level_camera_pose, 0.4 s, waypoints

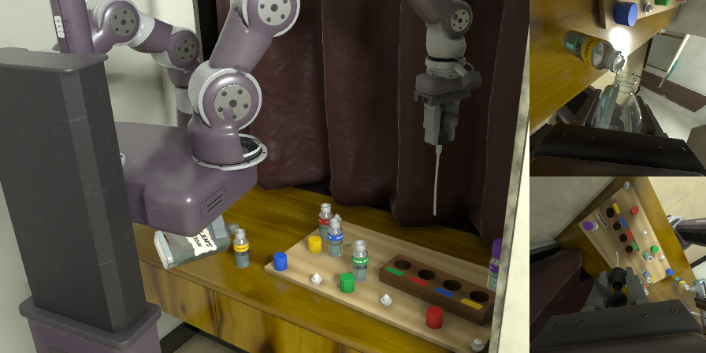R 312 429 1070, -1 100 -1, -89 -1 -45, 30. L -149 676 1130, 27 57 -78, 32 -82 -48, 56. Base. Camera 770, -3 42 91, 100 6 0
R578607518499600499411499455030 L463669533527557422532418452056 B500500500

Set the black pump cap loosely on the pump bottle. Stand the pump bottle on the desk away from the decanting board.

R578607518499600499411499455024 L462667533527557422529418450046
